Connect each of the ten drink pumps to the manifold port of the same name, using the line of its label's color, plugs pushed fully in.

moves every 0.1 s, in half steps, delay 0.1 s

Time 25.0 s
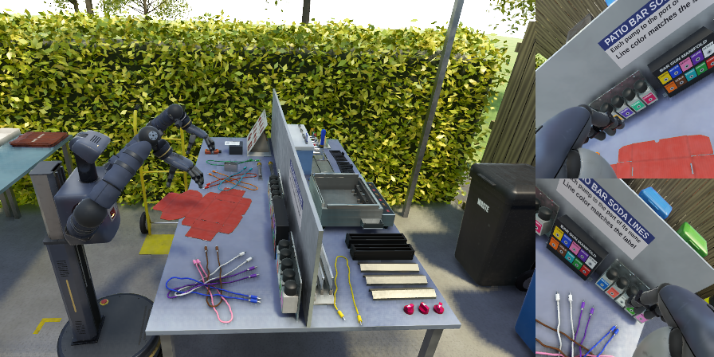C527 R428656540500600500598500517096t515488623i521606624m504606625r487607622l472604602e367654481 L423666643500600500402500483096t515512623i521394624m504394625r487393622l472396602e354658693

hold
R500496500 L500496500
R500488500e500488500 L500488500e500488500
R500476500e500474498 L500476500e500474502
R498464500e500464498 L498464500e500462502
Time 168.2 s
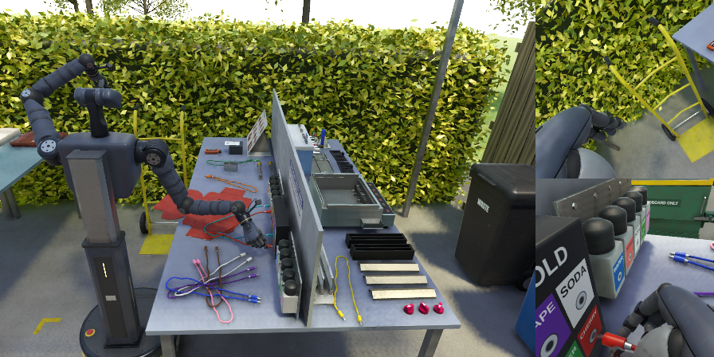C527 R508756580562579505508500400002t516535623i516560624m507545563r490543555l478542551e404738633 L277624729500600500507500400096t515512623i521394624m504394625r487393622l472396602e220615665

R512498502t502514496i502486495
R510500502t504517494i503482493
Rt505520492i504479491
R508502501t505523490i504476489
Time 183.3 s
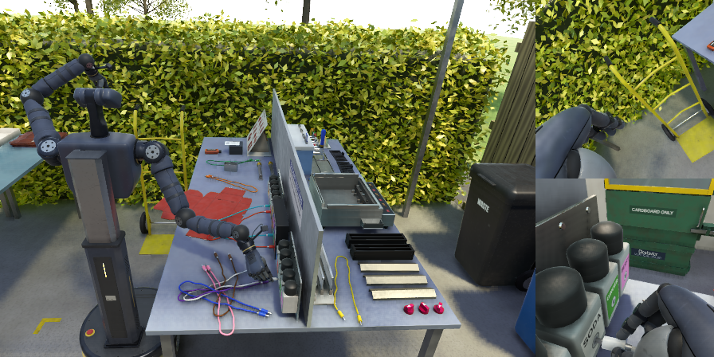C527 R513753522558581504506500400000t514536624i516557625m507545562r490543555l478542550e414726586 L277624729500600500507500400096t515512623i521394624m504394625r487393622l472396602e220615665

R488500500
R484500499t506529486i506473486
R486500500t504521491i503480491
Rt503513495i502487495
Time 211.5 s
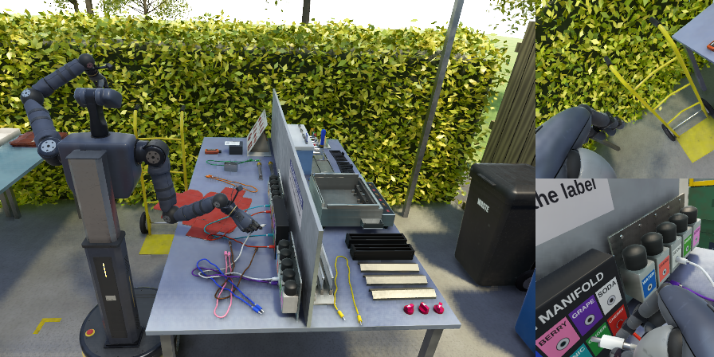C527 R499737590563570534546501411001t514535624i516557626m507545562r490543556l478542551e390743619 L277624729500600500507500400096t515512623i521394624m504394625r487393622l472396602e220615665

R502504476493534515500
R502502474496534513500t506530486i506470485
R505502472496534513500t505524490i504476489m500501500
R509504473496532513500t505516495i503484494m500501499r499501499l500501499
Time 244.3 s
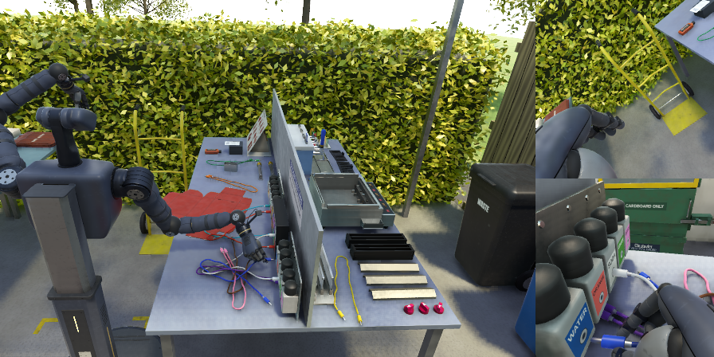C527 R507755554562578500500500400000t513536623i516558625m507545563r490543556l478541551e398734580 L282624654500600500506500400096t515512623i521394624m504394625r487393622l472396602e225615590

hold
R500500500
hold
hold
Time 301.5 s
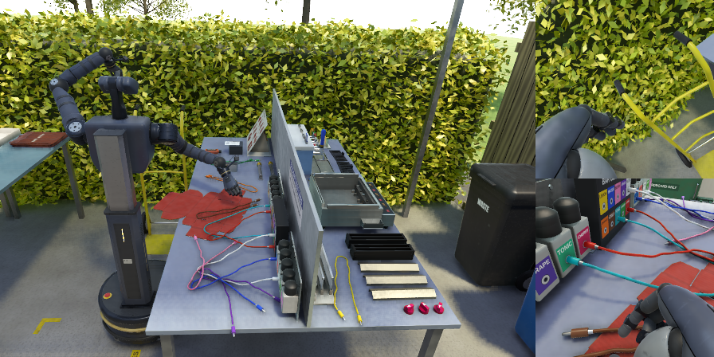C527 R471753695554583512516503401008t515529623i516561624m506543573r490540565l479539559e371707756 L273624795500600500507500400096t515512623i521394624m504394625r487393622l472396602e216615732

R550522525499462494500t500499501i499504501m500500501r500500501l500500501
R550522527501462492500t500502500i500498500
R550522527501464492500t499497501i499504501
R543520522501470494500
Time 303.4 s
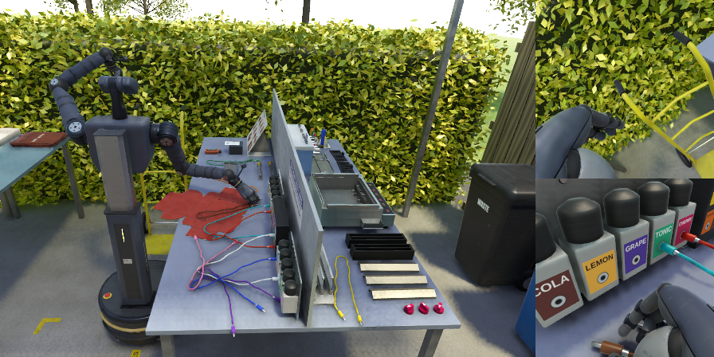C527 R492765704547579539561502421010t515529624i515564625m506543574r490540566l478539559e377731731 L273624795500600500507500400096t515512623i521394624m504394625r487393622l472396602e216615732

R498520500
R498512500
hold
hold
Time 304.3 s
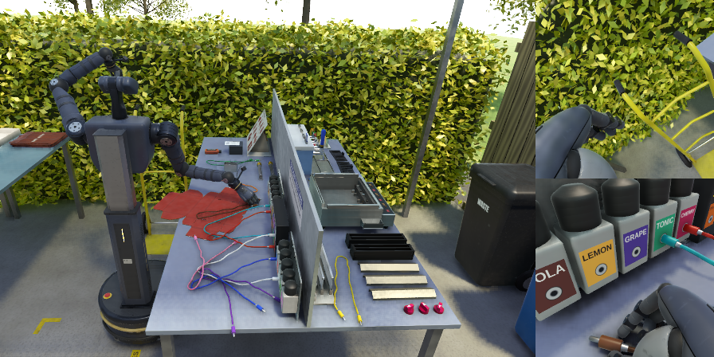C527 R492768704548579539561502421006t516532624i516562625m506543574r490540566l478539559e377732729 L273624795500600500507500400096t515512623i521394624m504394625r487393622l472396602e216615732

Rt499504500i500496500
Rt499504500i500495500
Rt500506498i501494498
Rt501518493i503482492m500500498r500500498l501500498
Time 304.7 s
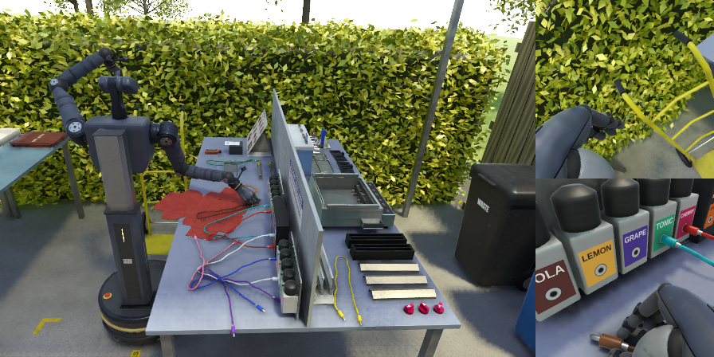C527 R492768704548578539561502421003t516534625i516560626m506543574r490540566l478539559e377732729 L273624795500600500507500400096t515512623i521394624m504394625r487393622l472396602e216615732

Rt503530486i505471485m500500497r500500497
Rt504533483i506469483m500500497l501500497
Ri506470484m500500497r500500497
Rt503532484m500500497r500500497l500500498
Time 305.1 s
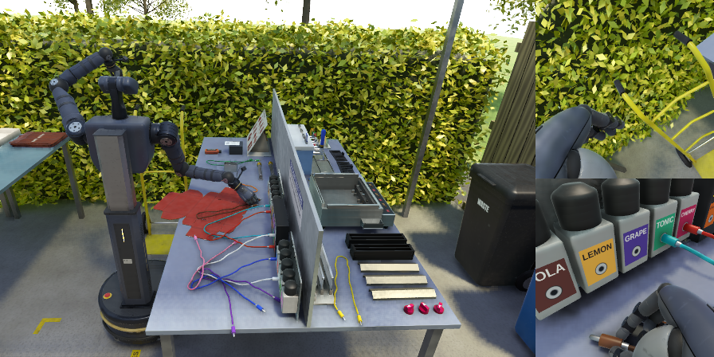C527 R491768704548579539561503421000t516536624i517558625m506543571r490540563l479539557e377732729 L273624795500600500507500400096t515512623i521394624m504394625r487393622l472396602e216615732

Rm500500497l500500498
Rm500500497r500500497l500500498
hold
R500500500500502500500m500500497r500501497l500501498
R500492502500508500500
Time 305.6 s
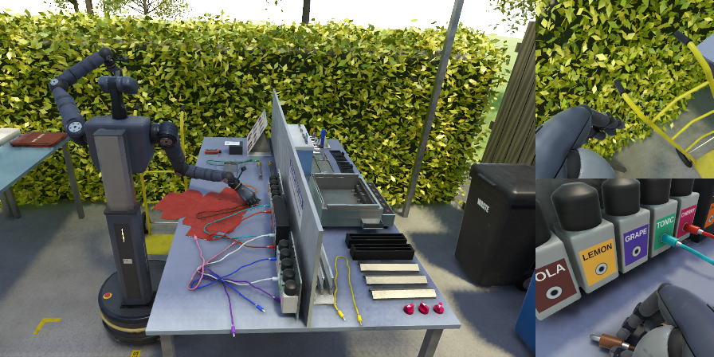C527 R491768704548579539561502421000t516536624i516558625m506544567r490540559l479539554e377732729 L273624795500600500507500400096t515512623i521394624m504394625r487393622l472396602e216615732

R500482502498516502500t503529486i505472486m500500497l500501498
R499472504498524502500t503521491i504479491m500500497r499501498l500501498
R501466506498530500500t502514495i502486495
R502468513498532500500t503517494i503483493m500501498l500501499
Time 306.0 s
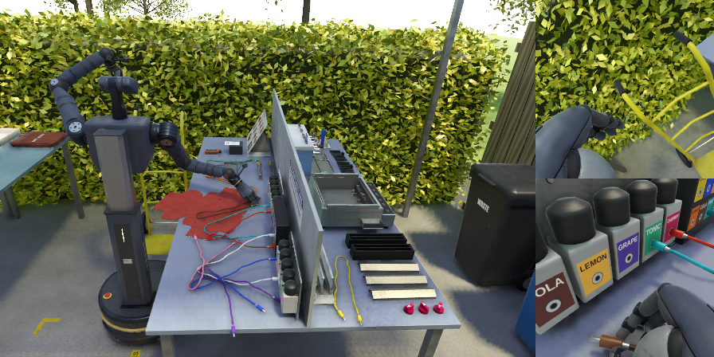C527 R492764704552579531549502413000t515536624i516558625m507544563r490541557l478541552e378726738 L273624795500600500507500400096t515512623i521394624m504394625r487393622l472396602e216615732

R505472517498532500500t503521492i504479491r500502499
R506476521498532502500t504525490i504476489m500501500e532416562
R510478524498530502500t504528488i503473487e532420550
R510480526498530502500t505530485i504470484
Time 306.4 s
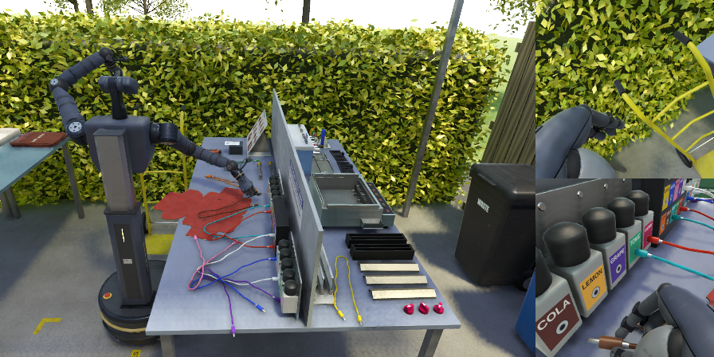C527 R493758708558580517527501404000t514536624i518558625m507545562r490543556l478542551e384709753 L273624795500600500507500400096t515512623i521394624m504394625r487393622l472396602e216615732

R510482526500530500500t505523490i503476489
R508484522498526500500t505515495i501484494m500501499l500500499
R507486516498520500500t505514496i502486495
hold
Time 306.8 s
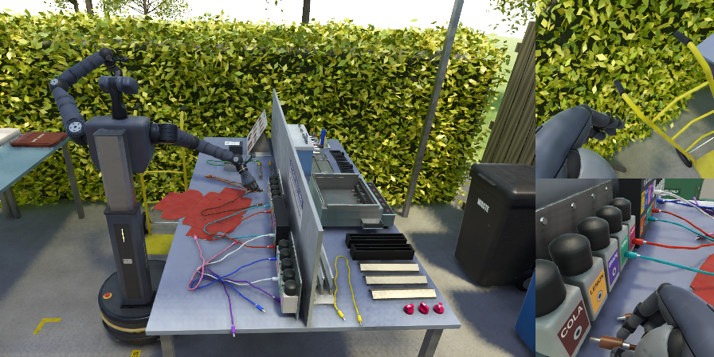C527 R495754713560580504506500400001t515536624i516559625m507545562r490543556l478542550e388700758 L273624795500600500507500400096t515512623i521394624m504394625r487393622l472396602e216615732

R500498500500504500500m500500501
hold
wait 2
R500500500
hold
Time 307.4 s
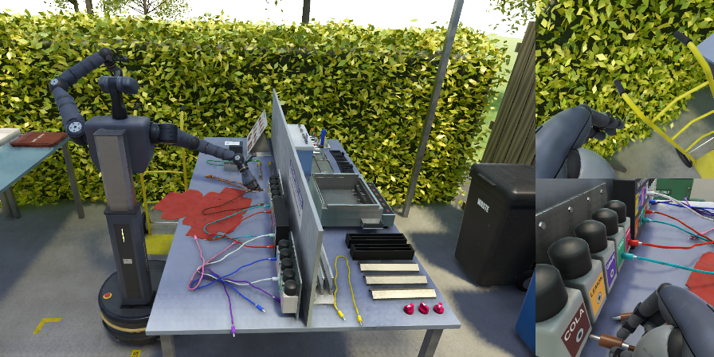C527 R495753713560580502503500400002t516535624i516559625m507546562r490543555l478542550e389700758 L273624795500600500507500400096t515512623i521394624m504394625r487393622l472396602e216615732

R502500500
R510500502500496498500
R518500501498494498500e511500498
R512500500498496498500
hold
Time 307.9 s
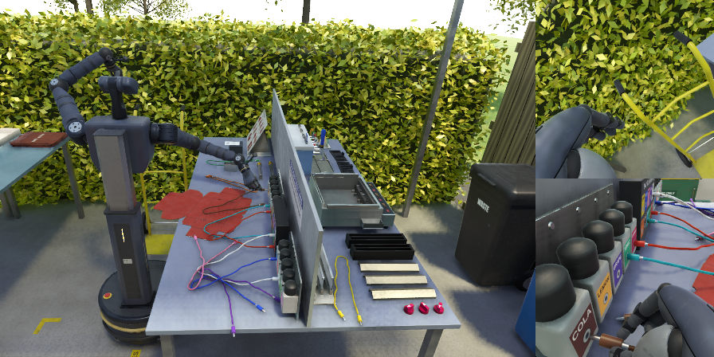C527 R498753714561579503506499400002t516535624i516559625m507546562r490543555l478542550e390701757 L273624795500600500507500400096t515512623i521394624m504394625r487393622l472396602e216616732

hold
hold
R500500500
hold
hold
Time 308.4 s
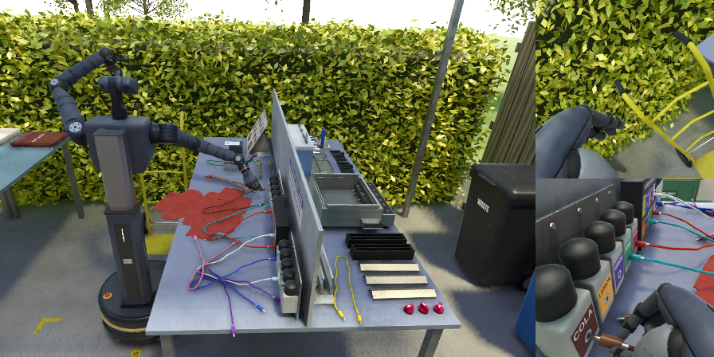C527 R498753714562579503506499400002t516535624i516559625m507546562r490543555l478542550e390701757 L273624795500600500507500400096t515512623i521394624m504394625r487393622l472396602e216616732

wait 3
R502500500
R504502499502500500500
R506502499
R510500500
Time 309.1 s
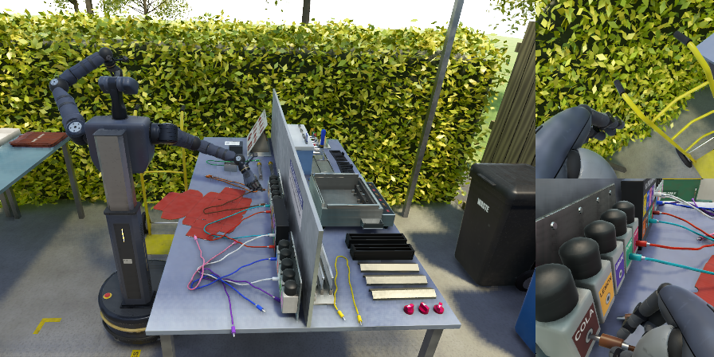C527 R498753714562579503506500400002t516535624i516559625m507546562r490543555l478542550e391701757 L273624795500600500507500400096t515512623i521394624m504394625r487393622l472396602e216616732

R510498500
R510498502
Rt503518493i503482493l501500501
Rt504522491i504479491
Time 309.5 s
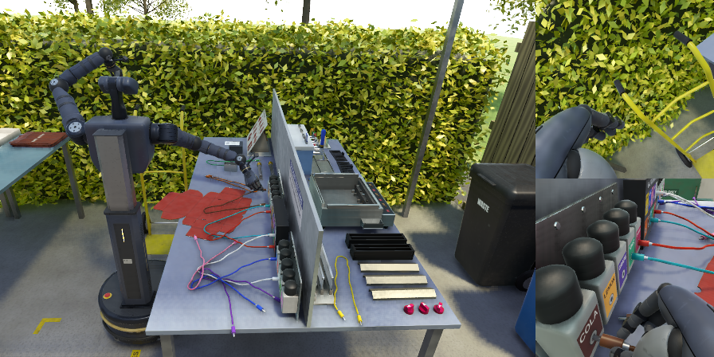C527 R500754714561579504506500400001t515536624i516559625m507546562r490543555l478542550e392701757 L273624795500600500507500400096t515512623i521394624m504394625r487393622l472396602e216616732

Rt505525489i505476489
Rt505527488i505473487
Rt506530486i505469484
Rt507531484i507468483
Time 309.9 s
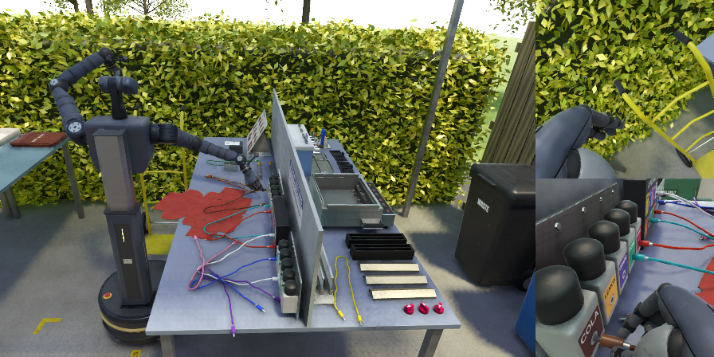C527 R500753714561579504506500400001t515536624i516559625m507546563r490543556l478542551e392701757 L273624795500600500507500400096t515512623i521394624m504394625r487393622l472396602e216616732

hold
R506502501
R508502501
R512502502
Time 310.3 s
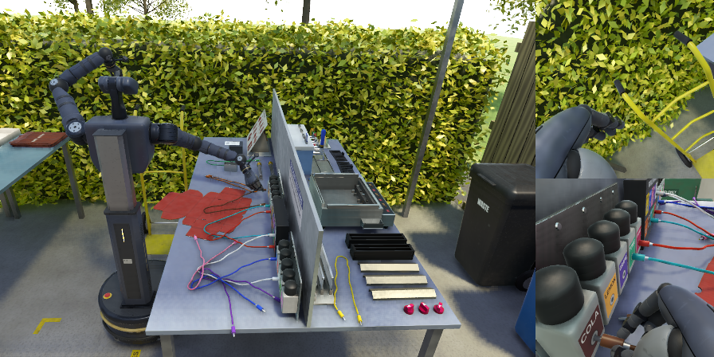C527 R500753714561579504506500400000t515537623i516559625m507546563r490543556l478542551e392701757 L272624795500600500507500400096t515512623i521394624m504394625r487393622l472396602e216616732

R516500503
hold
hold
hold
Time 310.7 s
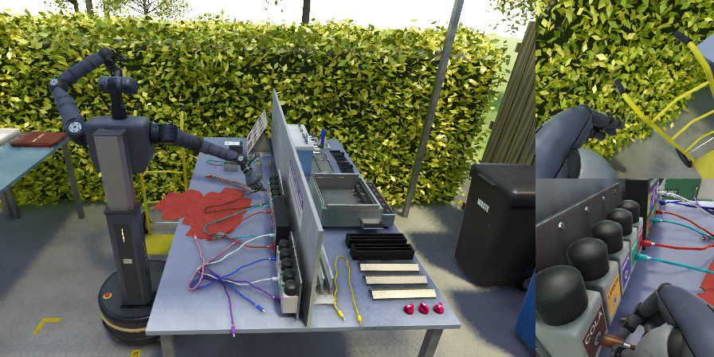C527 R501754714561579504506500400000t515537623i516559625m507546563r490543556l478542551e393701756 L272624795500600500507500400096t515512623i521394624m504394625r487393622l472396602e216616732

R502504502500504500500t503517493i503481492
R497506504500510500500t500502500i500498500
R495504503t500499500i500501500
R498502502500502500500t500499500i500502500
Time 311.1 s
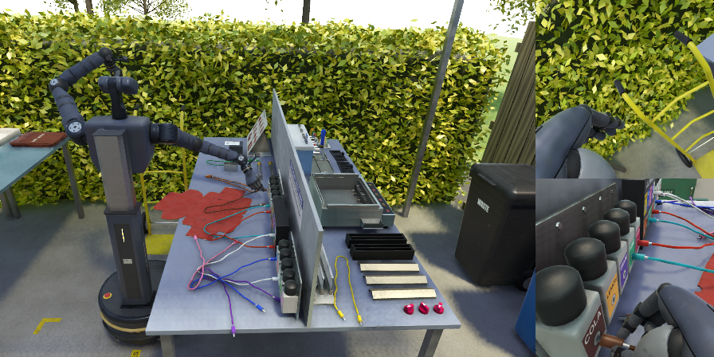C527 R501754714561579502504500400001t515537623i516559625m507546563r490543556l478542551e393702756 L272624795500600500507500400096t515512623i521394624m504394625r487393622l472396602e216616732

R498502500
hold
hold
Ri500499499
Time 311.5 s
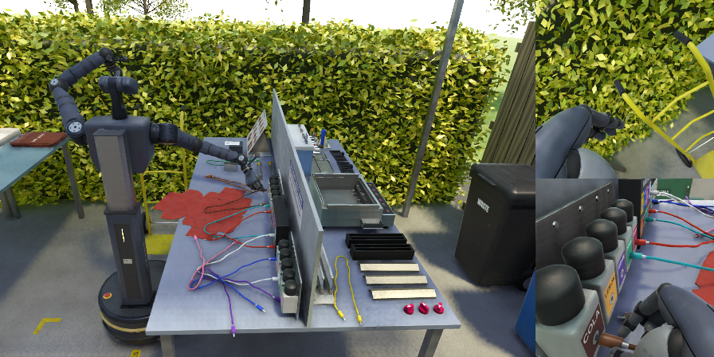C527 R501754714562579501501500400004t516535624i516562626m507546563r490543556l478542551e393702756 L273624795500600500507500400096t515512623i521394624m504394625r487393622l472396602e216616732

Rt499502500i500495499m500498511r500497510l501497509
Rt501511497i502487496m500498509r500497508l501498507
Rt501514495i503484495m500499503r500499503l500499503
Rt501514495r500500497l500500498
Rt501514495l501500498
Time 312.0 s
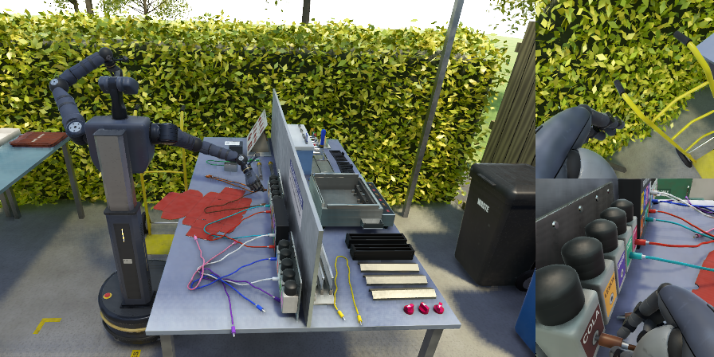C527 R501754714561579501501500400001t516536624i516560625m507544571r490541563l479539557e393702756 L273624795500600500507500400096t515512623i521394624m504394625r487393622l472396602e216616732

R506498503500498500500m500500497r500500497l501501498
R511498506m500500497l501501498
R519498509500506500500t501515495i502484494m500500497r500501497
R525500510500516498500t502518493i502480492m500500497l500500498
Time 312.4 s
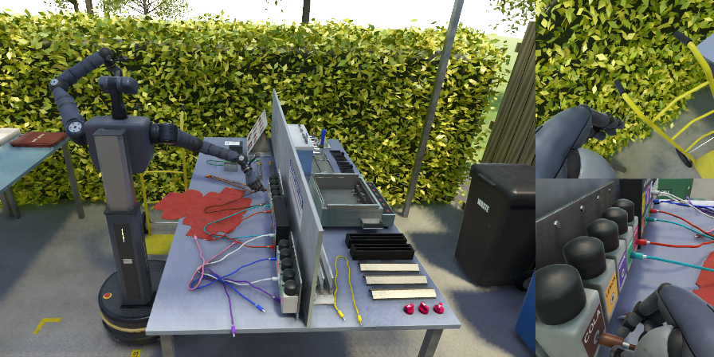C527 R501754714561579501502500400000t516537623i517560625m507544567r490541559l479540554e394702756 L273624795500600500507500400096t515512623i521394624m504394625r487393622l472396602e216616732

R528500513500518498500t504521492i504476490m500501498
R530502513500514498500t506523490i505472488r499501498l500501499
R532502514500506498500t506525488i506469485l500501499
R534502514t508527487i507466483
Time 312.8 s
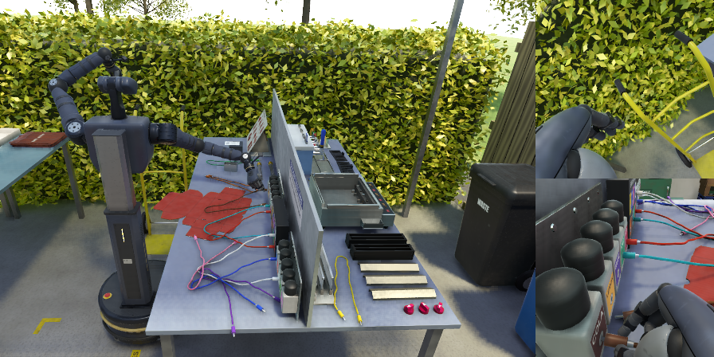C527 R502754715560579493488500401000t511540622i515562626m507545563r490542557l479541552e398703753 L272624795501600500507500400096t515512623i521394624m504394625r487393622l472396602e216616732

Rr500501499l500501499
Rt509524488
Rr500501500
hold
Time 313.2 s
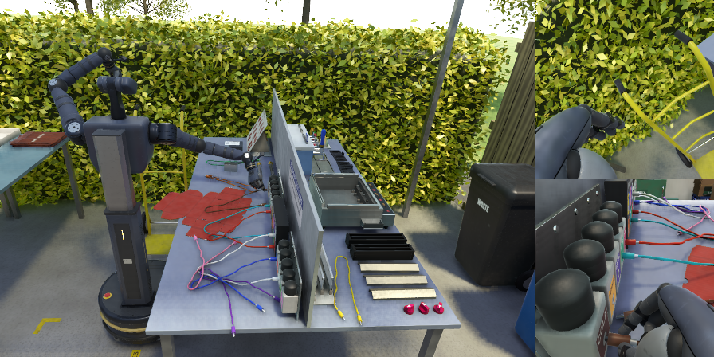C527 R503753716560580492487500401000t509543621i515564626m507545563r490543556l478542551e400703753 L271624795501600500507500400096t515512623i521394624m504394625r487393622l472396602e216616732

hold
R529506511501498496500
R530504511
R530504511
hold
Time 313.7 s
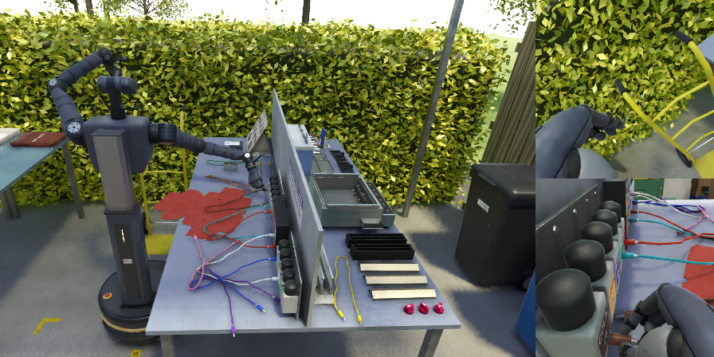C527 R504753716560579491485500401000t508544620i515564626m507545563r490543556l478542551e400703752 L271624795501600500507500400096t515512623i521394624m504394625r487393622l472396602e216616732

hold
hold
R506510501502482498500e484494509
R493510491502470498500t509521490i507464483e464490520
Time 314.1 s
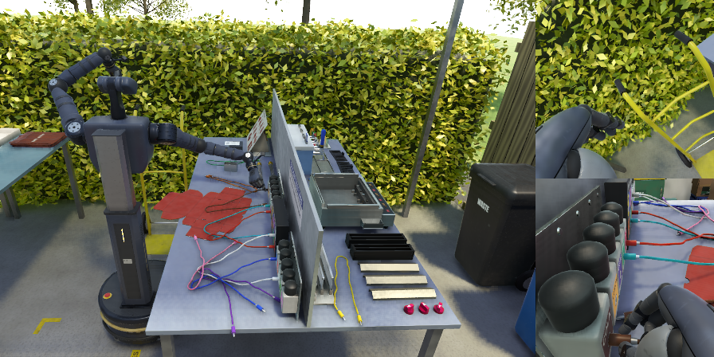C527 R505753716560579491486500401000t509544620i515565626m507545563r490543556l478542551e401703752 L271624795501600500507500400096t515512623i521394624m504394625r487393622l472396602e216616732

R495510493500478500500i507466484
Rt506523489i506468485
R506508503500500500500
R511508504500502500500t504524488i505470486
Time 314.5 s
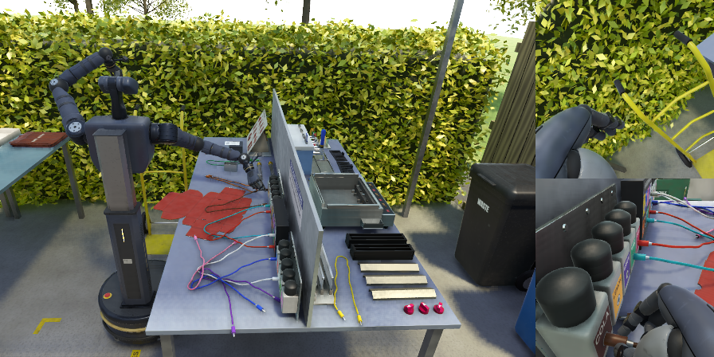C527 R503753715561579500500500400000t513541622i515562626m507545563r490543556l478542551e396701755 L272624795500600500507500400096t515512623i521394624m504394625r487393622l472396602e216616732

R513508504500502500500
R511508504
hold
hold
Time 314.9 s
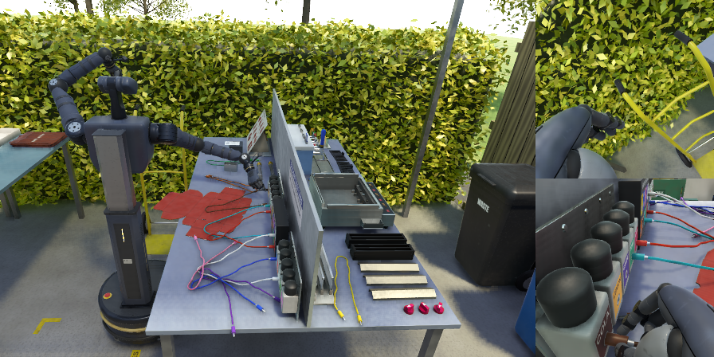C527 R503753715561579498497500400000t512542622i517563626m507545563r490543556l478542551e397702754 L272624795500600500507500400096t515512623i521394624m504394625r487393622l472396602e216616732

R508506499500496500500t503518492i502476490
R505506497500492500500t501506498i500492498
R501506494500492500500t500499500i501501500
R497506491500494500500t500499500i501503500
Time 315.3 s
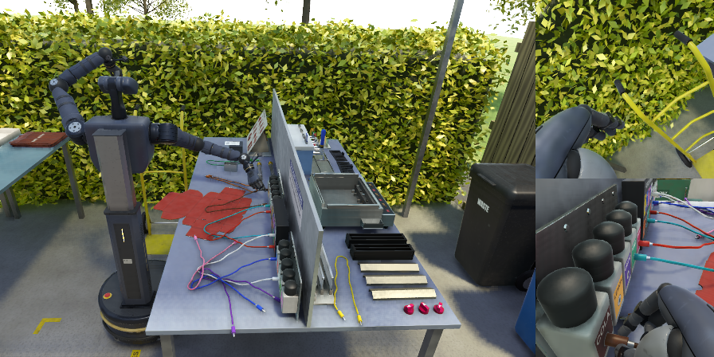C527 R503753715561579500501500400000t511540622i515563626m507545563r490543556l478542551e396702755 L272624795500600500507500400096t515512623i521394624m504394625r487393622l472396602e216615732

R499504492t500498500i501504500
Rt500499499i501504500
Rt499499499i501501500
Rt499500499
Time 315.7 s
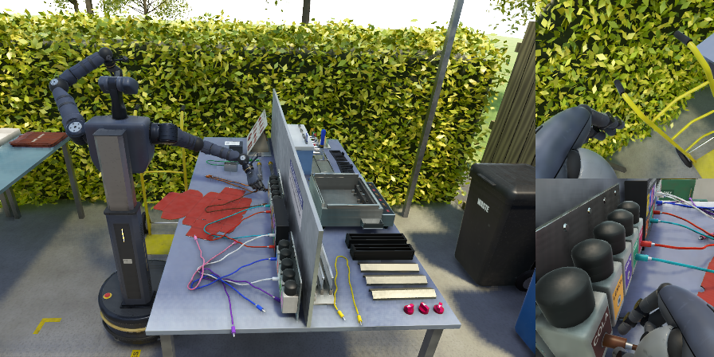C527 R503753714561579501503500400004t513536623i516566626m507545563r490543556l478542551e395701755 L273624795500600500507500400096t515512623i521394624m504394625r487393622l472396602e216616732

R498500498
R486484498t499502499
R473470491502498500500
R463480465502488498500t499501500m500500501e477466524
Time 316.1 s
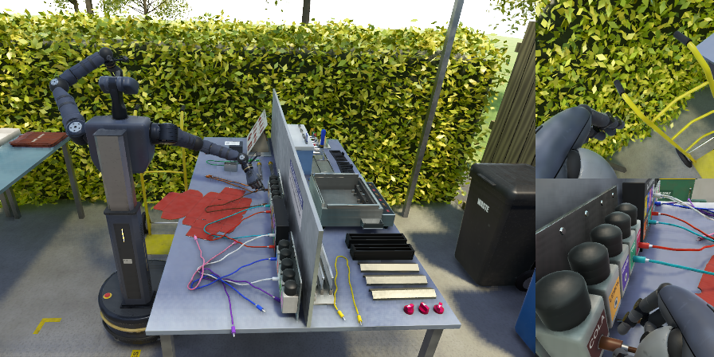C527 R501751714561579502503500400005t512536622i517566626m507545563r490543556l478542551e394701756 L273624795500600500507500400096t515512623i521394624m504394625r487393622l472396602e216616732

R456502439500478500500t501496502i499499500m500499505r500500503l500499501e489468518
R459522432500476500500t502494503m500500506r500497506l501498505e493494505
R471536436498480500500t503494502i498499500m499500506r500498504l500498504e487542481
R487542447498482500500m499500506r500498506l501498506e481580460
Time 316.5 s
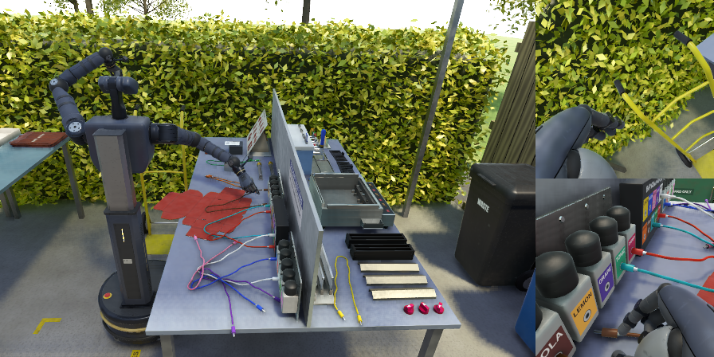C527 R492753702561579512517501402008t513532624i516565626m507544568r490541560l478540554e391696760 L273624795500600500507500400096t515512623i521394624m504394625r487393622l472396602e216615732

R503542462500482500500m500499504r500499505e486584451
R524530480t501499500m500499504l501499504e512548464
R539516495500496500500m500500502r500500502e534510482
R530506501e528498493
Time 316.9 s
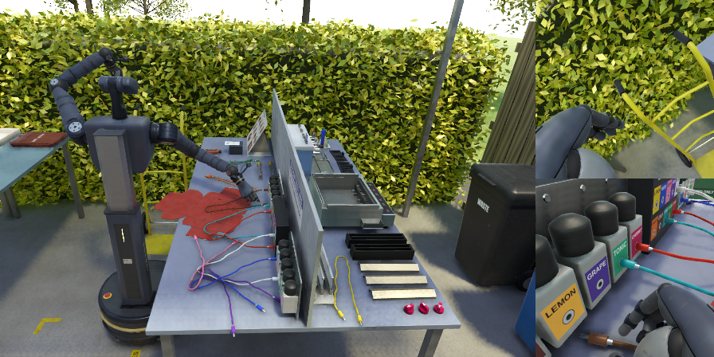C527 R495761695559579517527500404009t515530624i515565626m506543573r490540565l479539559e390711751 L273624795500600500507500400096t515512623i521394624m504394625r487393622l472396602e216615732

Re510498500
R500500500
hold
hold
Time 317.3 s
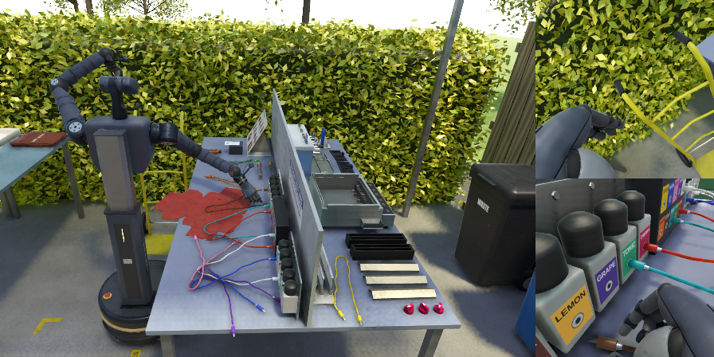C527 R498761695559579517528500404010t515529624i515565626m506544574r490540566l479539559e393710750 L273624795500600500507500400096t515512623i521394624m504394625r487393622l472396602e216616732

Re485526483
Re470554462
Re466564449
Re469564444
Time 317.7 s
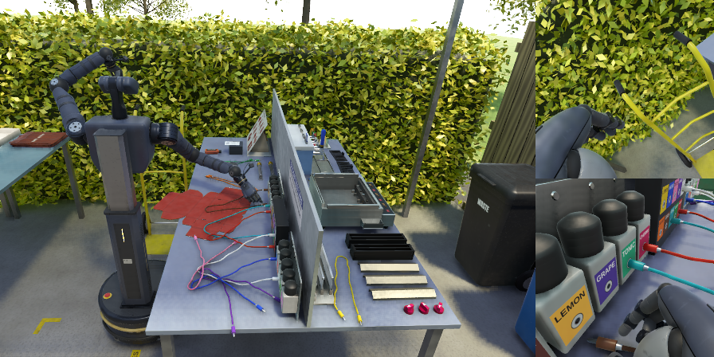C527 R498761695559579517528500404010t515529624i515565626m506544574r490540566l479539559e390716746 L273624795500600500507500400096t515512623i521394624m504394625r487393622l472396602e216615732

R500500500e473560436
Re478556431
Re482552426
Re485548420
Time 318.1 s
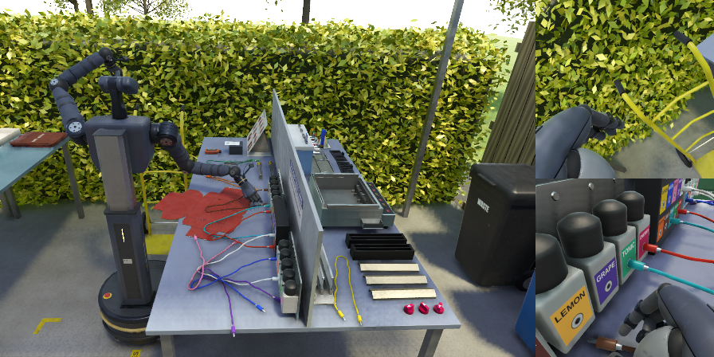C527 R498761695559579517527500404010t515529624i515565626m506544574r490540566l479539559e384729732 L273624795500600500507500400096t515512623i521394624m504394625r487393622l472396602e216615732

Re490542417
Re496536416
R500500500e501530413
Re505524412
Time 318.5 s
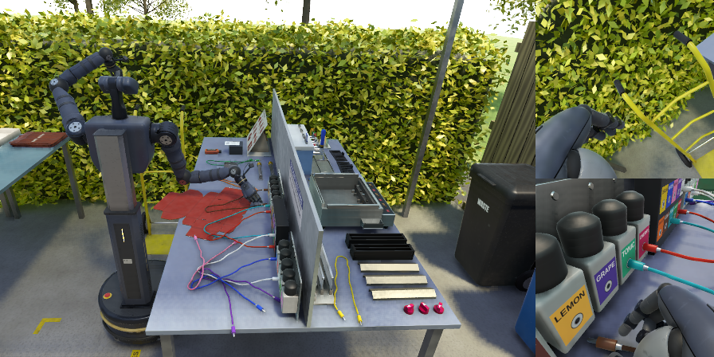C527 R498761695559579517527500404010t515529624i515565626m506544574r490540566l479539559e383739714 L273624795500600500507500400096t515512623i521394624m504394625r487393622l472396602e216615732

Re507514434
hold
hold
hold
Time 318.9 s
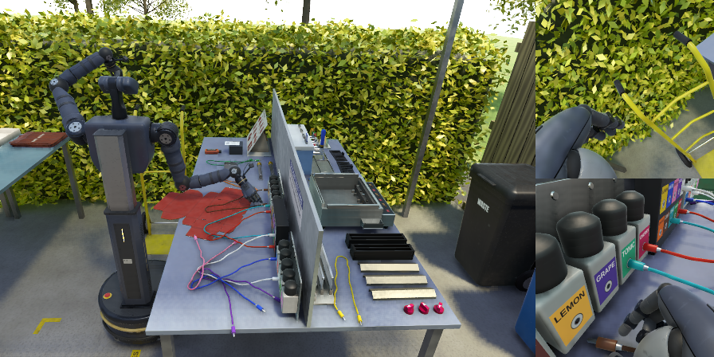C527 R498761695559579517527500404010t515529624i515565626m506544574r490540566l479539559e384742701 L273624795500600500507500400096t515512623i521394624m504394625r487393622l472396602e216615732

hold
R513506494504494501500
R524512490506488501500
R520518491504490501500
